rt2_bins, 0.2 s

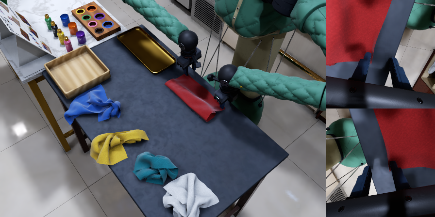R 458 106 21, -15 -2 -99, 98 12 -16, 38. L 432 355 21, -15 -2 -99, -98 -12 16, 38. Base. Camera 1094 902 1104, -30 -50 -81, -86 52 0

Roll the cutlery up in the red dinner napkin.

0 119 127 129 127 136 128 168 118 127 129 126 135 128 167 128 128 128
